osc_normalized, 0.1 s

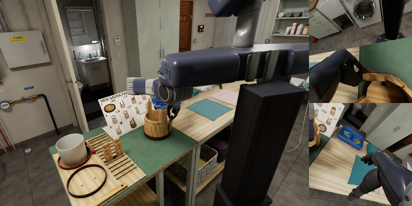R 500 -200 1232, 0 0 -100, 95 30 0, 96, tips 15 -12 123, 21 106 124, 4 106 125, -13 107 122, -28 104 102. L 487 96 1034, 3 21 -98, 58 79 19, 2, tips 15 -34 124, 16 -57 125, 7 -45 63, -10 -43 56, -22 -41 51. Base. Camera -469 395 1645, 88 -17 -45, -21 -98 -4

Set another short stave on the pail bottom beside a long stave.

[0.000, 0.000, 0.000, 0.000, 0.000, 0.000, -1.00, 0.000, 0.000, 0.000, 0.000, 0.000, 0.000, 0.000, 0.000, 0.000, 0.000, 0.000, 0.000, 0.000, 0.000, 0.000, -0.001, 0.001, -0.005, -0.011, 0.011, 0.001, 1.00, 0.000, 0.000, 0.000, 0.000, 0.000, 0.000, 0.000, 0.000, 0.000, 0.000, 0.000, 0.000, 0.000, 0.000, 0.000, 0.000, 0.000, 0.000]
